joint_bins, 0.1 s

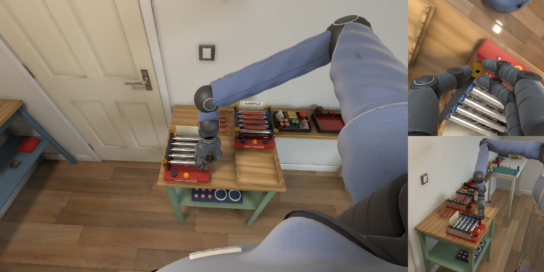R joints 88 42 -114 125 -70 -17 74, 548 -194 117, 0 0 -100, -13 99 0, 10, tips 0 -18 176, 15 19 178, -15 11 177. Torso joints 877. Base. Head -19 51. Camera 130 -32 867, 59 -20 -78, -33 -94 0

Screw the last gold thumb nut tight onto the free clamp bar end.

127 129 130 128 127 128 149 0 128 128 128 128 128 128 128 128 128 128 128 128 128 128 128
